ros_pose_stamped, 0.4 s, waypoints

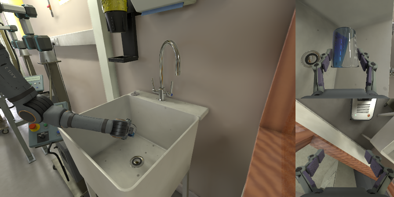R 308 -303 1218, 0 0 -100, 0 100 0, 106. L 412 480 767, -13 79 -60, 21 61 76, 69. Camera 631 -144 1227, -13 91 -40, 99 12 -6
right_pose: {position: {x: 0.3077, y: -0.3029, z: 1.2184}, orientation: {x: 0.000, y: -1.000, z: 0.000, w: 0.001}}
right_gripper: {position: 0.1059}
left_pose: {position: {x: 0.4121, y: 0.4800, z: 0.7670}, orientation: {x: -0.068, y: -0.892, z: -0.436, w: 0.104}}
left_gripper: {position: 0.0693}

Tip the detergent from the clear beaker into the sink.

right_pose: {position: {x: 0.3077, y: -0.3026, z: 1.2185}, orientation: {x: 0.000, y: -1.000, z: 0.000, w: 0.001}}
right_gripper: {position: 0.1060}
left_pose: {position: {x: 0.4179, y: 0.4752, z: 0.7692}, orientation: {x: -0.143, y: -0.843, z: -0.480, w: 0.194}}
left_gripper: {position: 0.0595}
